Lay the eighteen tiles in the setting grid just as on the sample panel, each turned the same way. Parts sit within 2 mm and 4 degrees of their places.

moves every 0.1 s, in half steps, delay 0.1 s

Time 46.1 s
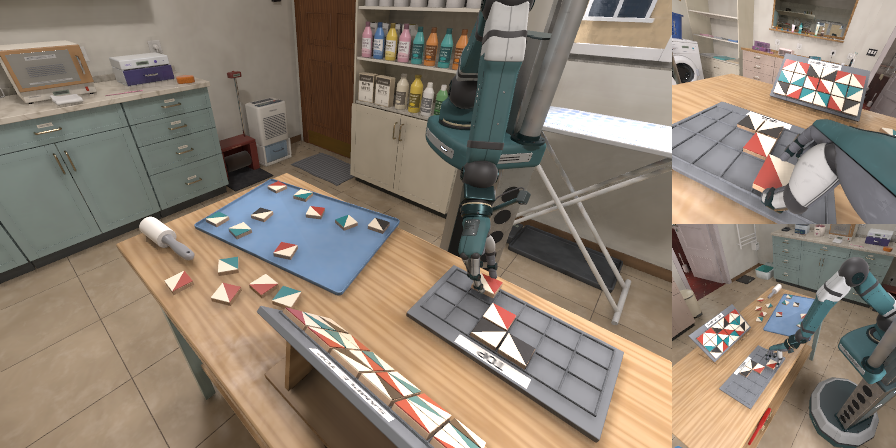C535 R580625375535587464428500430028t515517624i515574625m506545563e588501453

R500514500
hold
Rt501511499i501490499
Rt500503500i500497500
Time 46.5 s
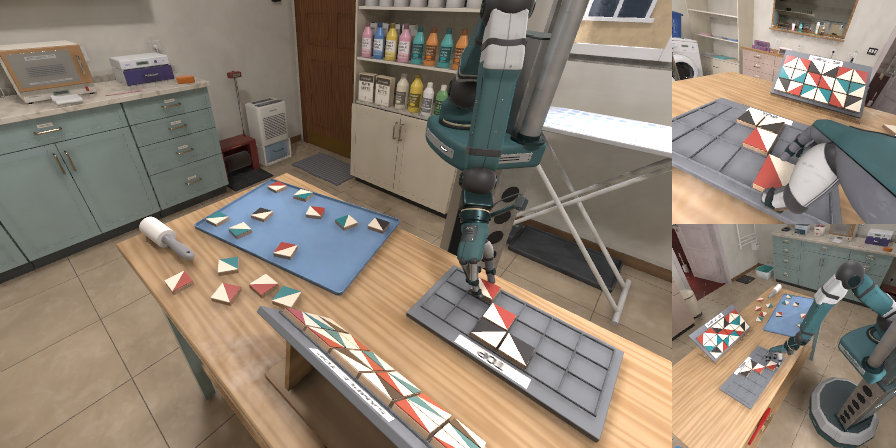C535 R580628375535587464428500430028t515517624i515575625m506545563e587504451

R501498502t500499500i500501500
R500496500t500496500i500503500
R500494500t500495500i500504500
Rt500494500i500507500m500499505
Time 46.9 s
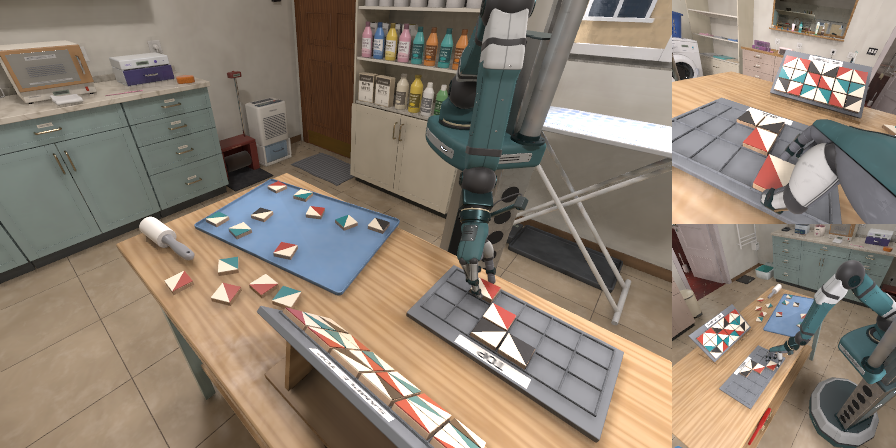C535 R580628375535587464428500430031t515515625i515577626m506545563e587503451

Rt500496500i500505500m500498507
Rt500498500m500499508
Rm500500506
R499496502t500499500i500502500m500500505
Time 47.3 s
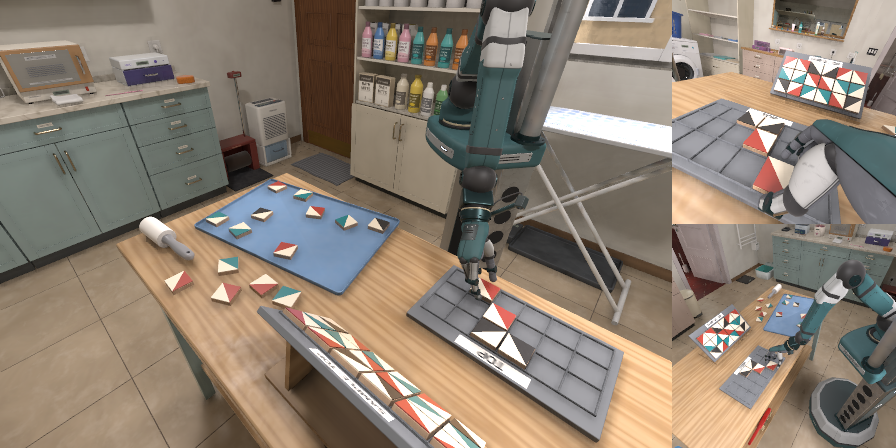C535 R580627375535587464428500430038t515510625i515583626m506543569e588503451

R493472506501500502500
R483450515503500503500
R459454540508502506500
R436468562510506508500
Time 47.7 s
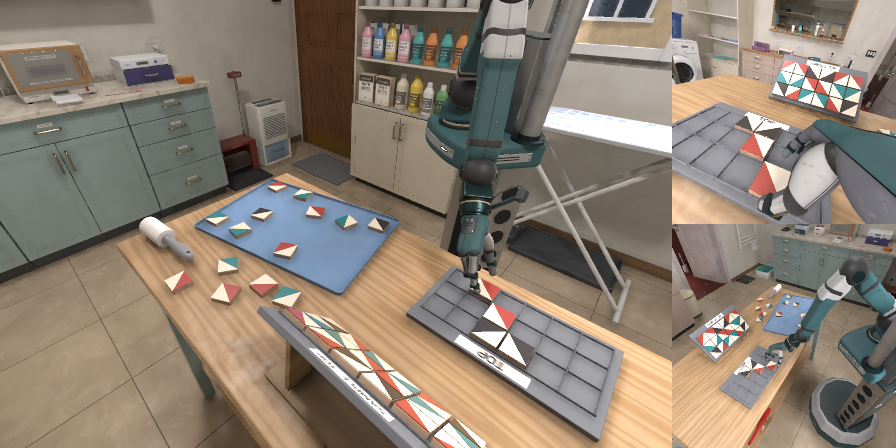C535 R578622376534587465428500430040t515509625i515584626m506543574e588499455

R424484572511508510500
R420494575511508510500
R418498575511508510500
R416500576511508512500
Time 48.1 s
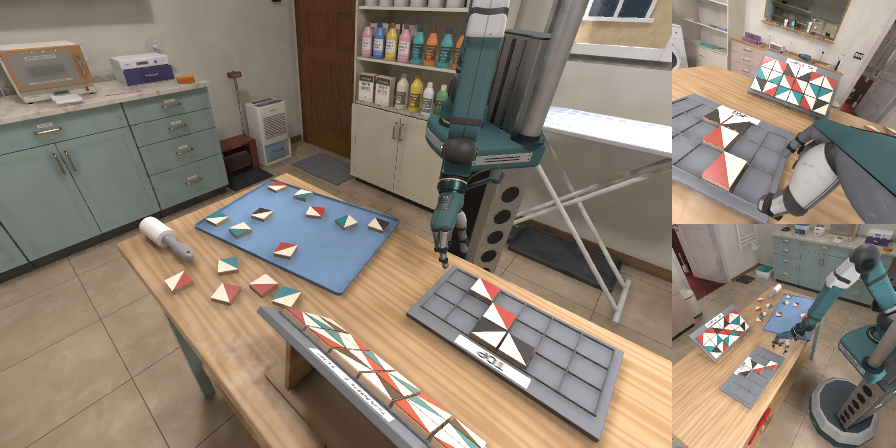C535 R561618393526592470424500435040t515509625i515585626m506543574e581491467

R417500578513508511500
R417500578513508509500
R415500578513510509500
R415500578513510509500
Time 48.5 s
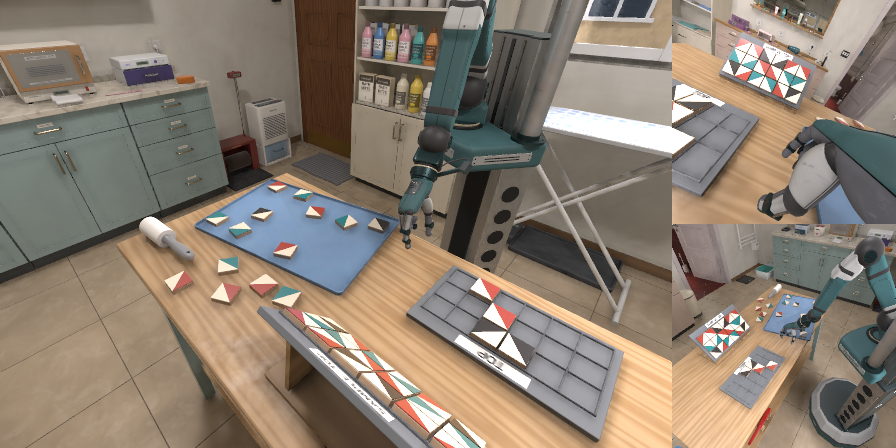C535 R547618407518595476421500439040t515509625i515585626m506543574e576489472

R415498578513508509500
R415500578513508509500
R415500578513508509500
R413500579513508509500
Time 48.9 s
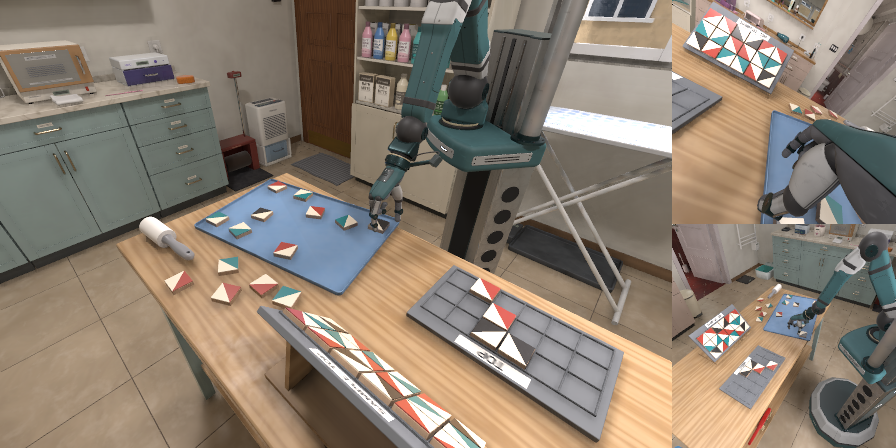C535 R529618423511598484417500444040t515509625i515585626m506543574e570487479

R414500581513506509500
R417502578513506509500
R428508566512504507500
R445512552510502506500
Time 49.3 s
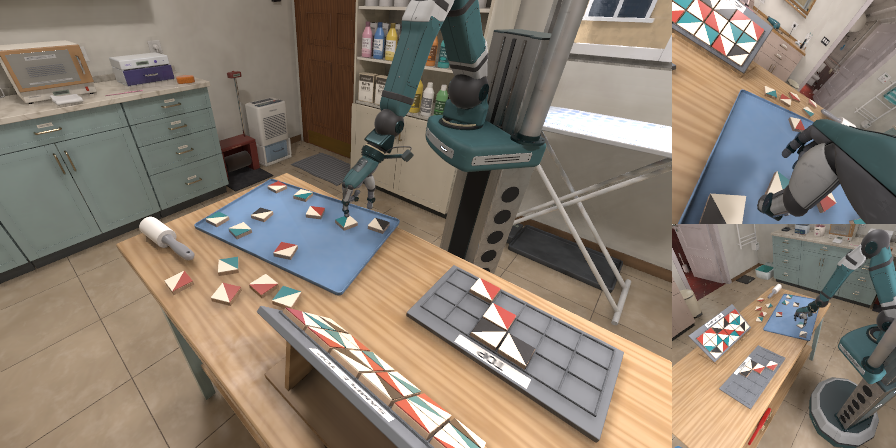C535 R510618441504600493414500449040t515509625i515585626m506543574e562488487

R469510531
hold
hold
R499500502500500500500
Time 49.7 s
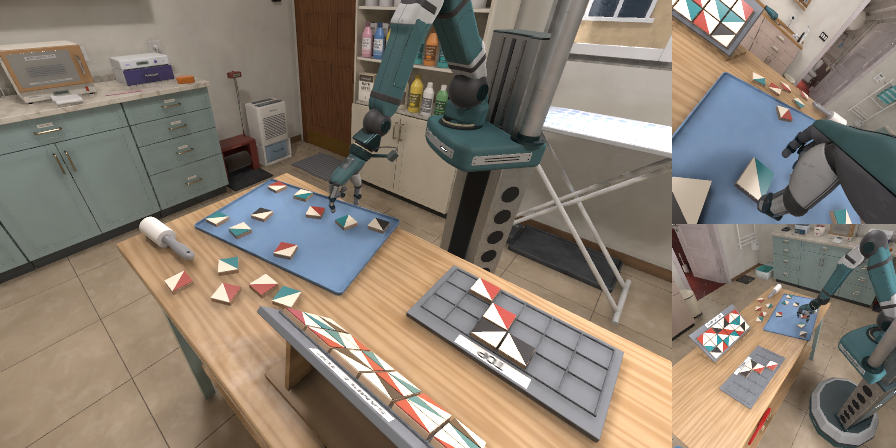C535 R505620446502600497414500449040t515509625i515585626m506543574e560489488

hold
R498500501
hold
hold
hold
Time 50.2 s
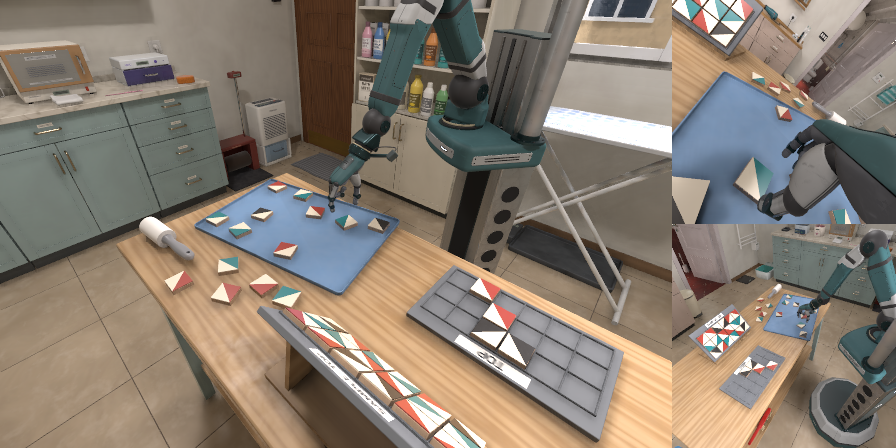C535 R505620446502600497414500449040t515509625i515585626m506543574e560489488

R506518492500496500500
R508538483502492501500
R507552486502492501500
R504550493
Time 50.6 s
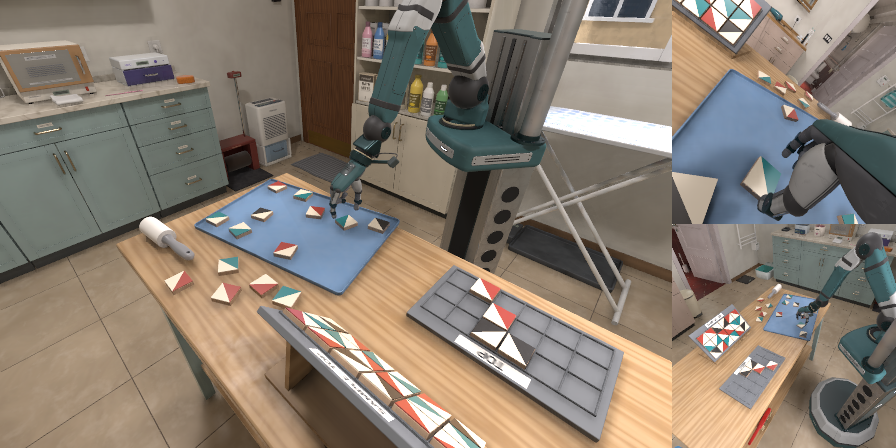C535 R506625444501600498416500446040t515509625i515585626m506543574e558491485

R503532497t500508500i500492500m500500499
R501514498t500504500i500496500m500500501
R500502500t500504500i500496500
R501500502498502499500t500503500i500497500m500500501
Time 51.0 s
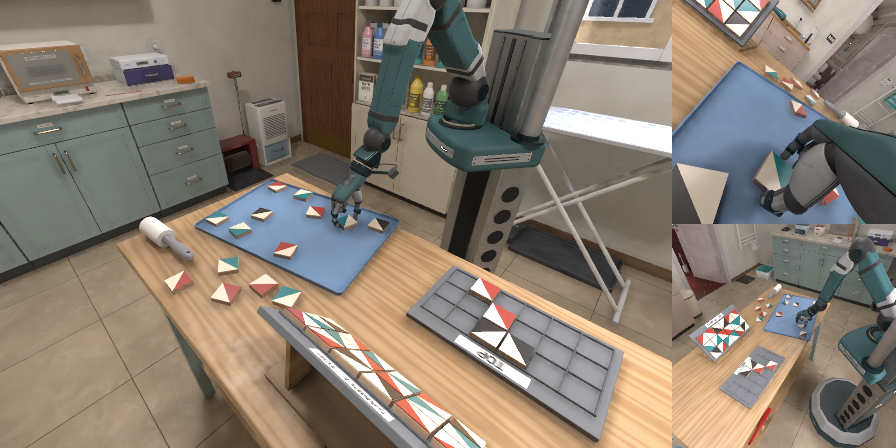C535 R506631444501600498416500445033t515514625i515580626m506543574e553496482

R501500502498504499500
Rt500505499i500493499m500500499
R500500500500500500500t501517497i501482496m500500497
Rt501515497i501485497
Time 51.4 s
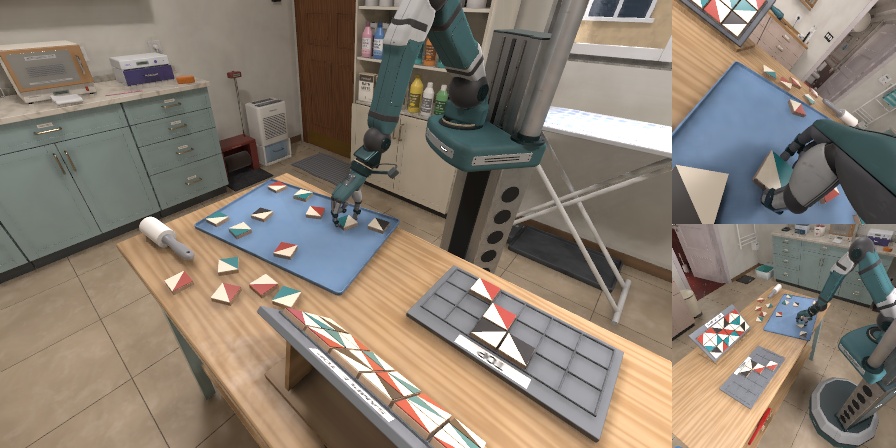C535 R506631444502600497415500447028t515516624i515576625m506543574e553496482

R498498501500502500500t501511498i501488498m500500497
R498498501493512496500t500508499i501491499m500500497
R499500502486522493500t500506500i501494500m500500497
R499500504483528492500t500504500i501496500m500500497
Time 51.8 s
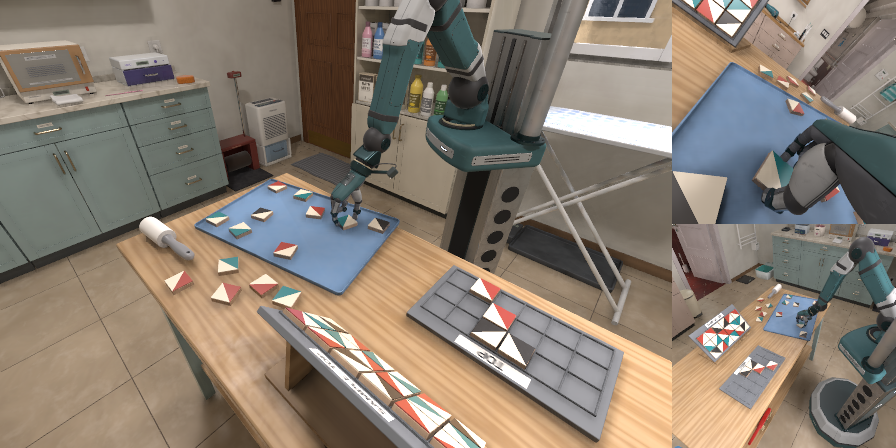C535 R506631444504600492411500454028t515517624i515575625m506543570e553496482

R500500506481530491500t500503500i501497500m500500497
R500500506479530491500
R499502504480528493500t500502500i500498500m500500501
R499502504478528495500
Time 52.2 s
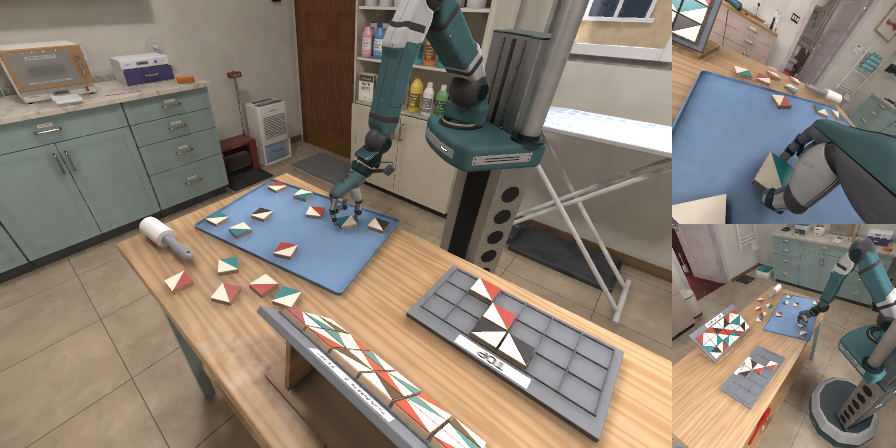C535 R506631444506597476403500474029t515516624i515576626m506543567e552497482

R499500504481524497500t500504500i500497500m500500503
R501498504487514497500t501510499i501490499
R502494501t502517497i502483497m500500499
R503470497t502519496i502481495m500500497
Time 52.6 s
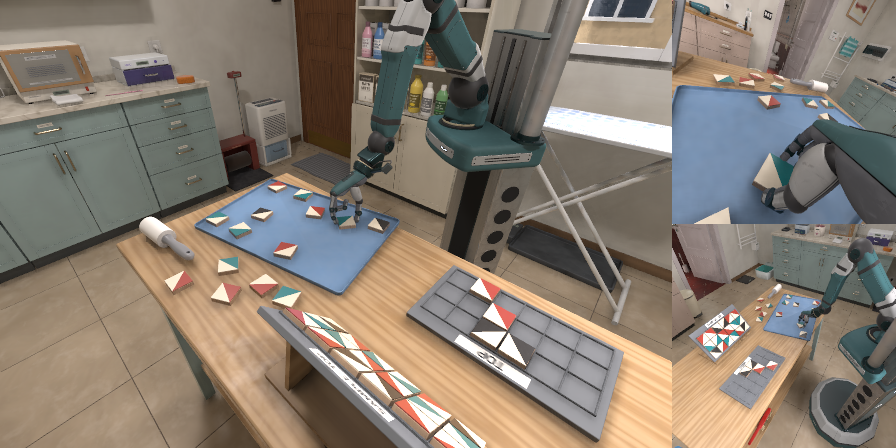C535 R506631444505594466401500486028t515517625i515575626m506543570e551498482

R511446487499496498500t501516497i501484496
R533446460501488498500i501485497m500500497
R555462434501480496500t501514498i502486498m500500497
R565482417501476496500i502486498
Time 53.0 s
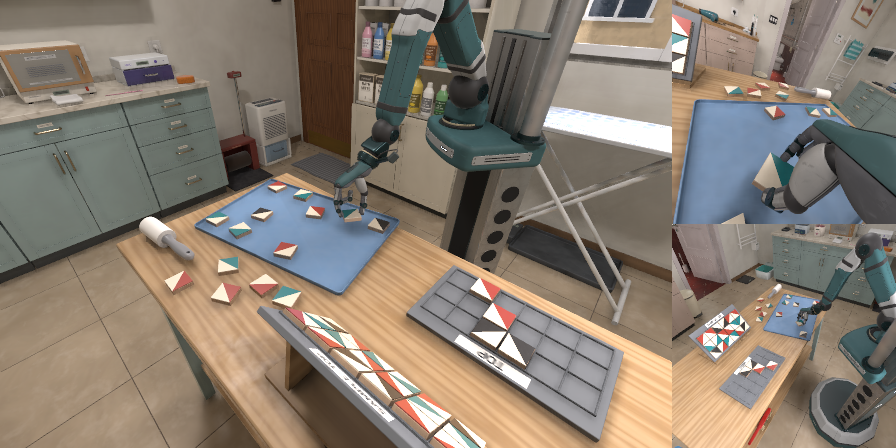C535 R511621439508594467402501480027t515517624i515575625m506543566e558491484

R570492411501476496500m500501498
R572498411500476494500i501487498
R573500408500476494500t501513498m500501499
R575500408503476495500t501512498i501488498m500501499
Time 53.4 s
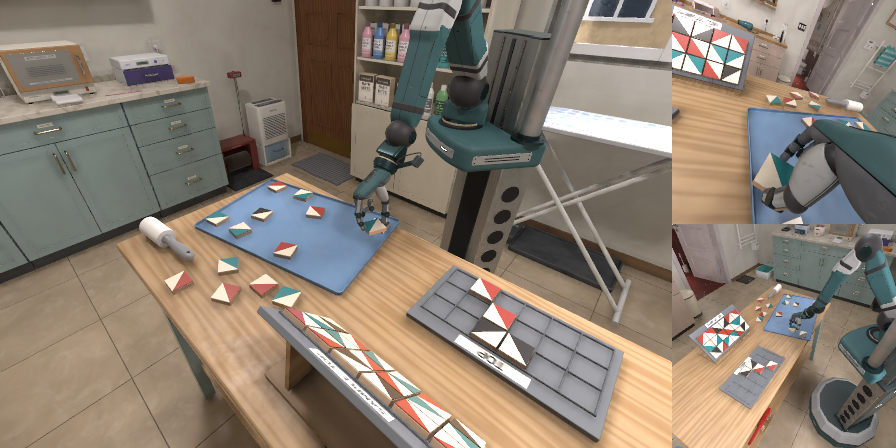C535 R525620421517594470407505463027t515517624i515575626m506544564e566490478

R575500408503476495500t501511498i501489498
R576500410501478496500t500510499
R576500410501478496500i501490499
R576500410501480496500
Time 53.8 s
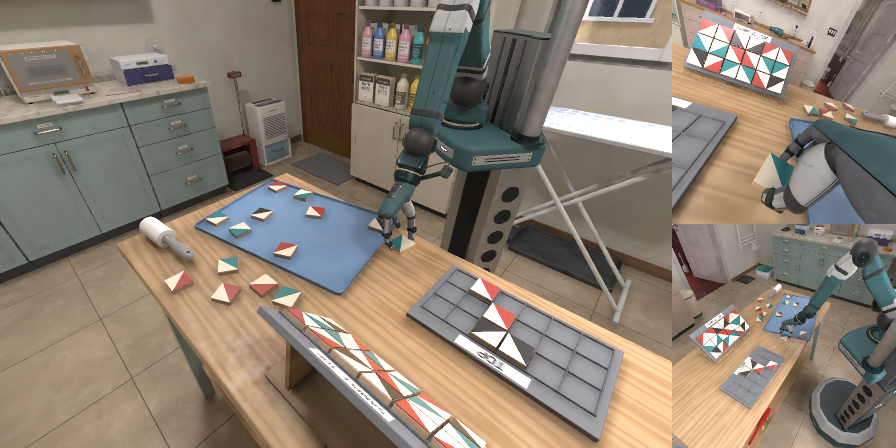C535 R540620403524594475415508448028t515517624i515575625m506545563e572492470

R578500409501480496500t501511498i501489498
R578500409503480495500i501490498
R576500410503482495500t501508499i501491499
R574502410501484496500i501492499m500500501
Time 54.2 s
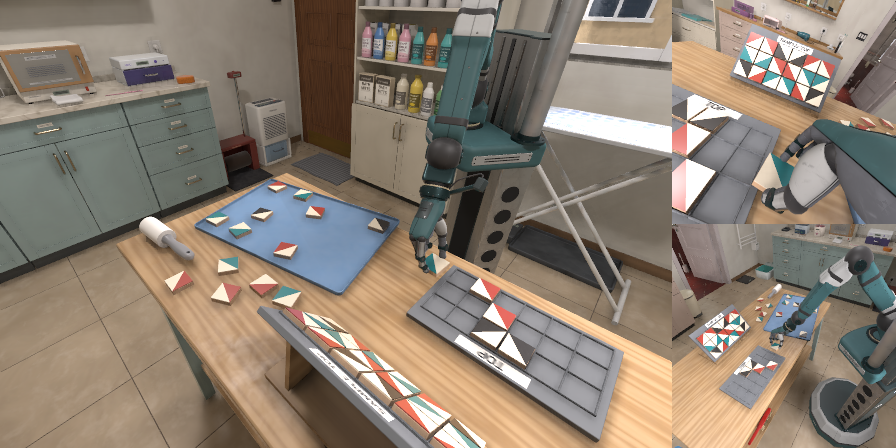C535 R556620384530593481423512437028t514517624i515575626m506545563e578495462

R573504415501484498500t501512498i501488498
R560510430501488498500
R545518449501492498500i501489498m500500499
R524514473t501511499
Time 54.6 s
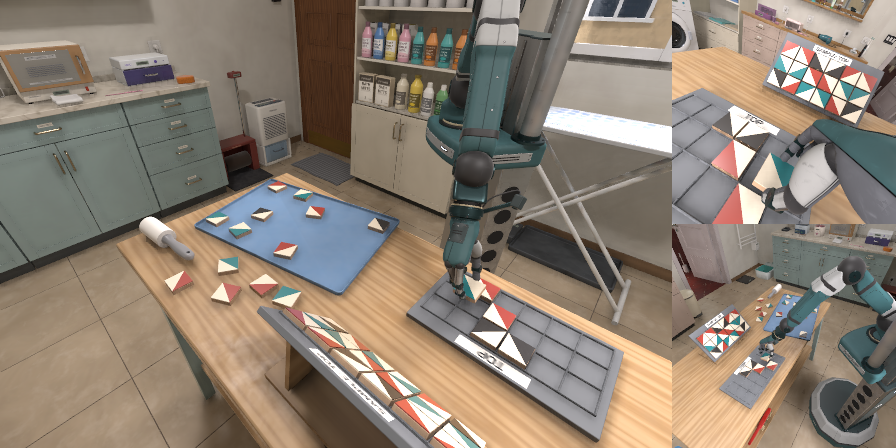C535 R569621368534593486430515430028t515517624i515575626m506545564e584501454

R510504491
hold
hold
Rt501510499i501490499
